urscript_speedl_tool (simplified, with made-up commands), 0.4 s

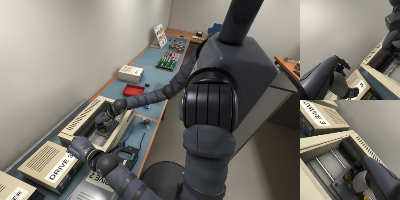R -215 704 539, 0 100 0, -100 0 0, 5, tips 14 34 124, 15 63 125, 7 45 70, -10 42 61, -22 41 56. L -255 584 339, -51 82 25, 64 56 -52, 40, tips 15 -9 124, 15 -84 126, 6 -44 74, -10 -40 66, -22 -39 60. Base. Camera 764, 6 63 77, 100 -10 0

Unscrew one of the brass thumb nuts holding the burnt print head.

right: speedl(in_tool([0.000, 0.000, 0.000, 0.00, 0.00, 0.00]), a=5)
right: rq_move(255)
right: set_thumb([0.000, 0.009, -0.001])
right: set_index([0.002, -0.003, -0.002])
right: set_middle([0.000, 0.000, 0.000])
right: set_ring([0.000, 0.000, 0.000])
right: set_little([0.000, 0.000, 0.000])
left: speedl(in_tool([0.000, 0.000, 0.000, 0.00, 0.00, 0.00]), a=5)
left: rq_move(151)
left: set_thumb([0.000, 0.000, 0.000])
left: set_index([0.000, 0.000, 0.000])
left: set_middle([0.000, 0.000, 0.000])
left: set_ring([0.000, 0.000, 0.000])
left: set_little([0.000, 0.000, 0.000])
set_base([0.000, 0.000, 0.000])
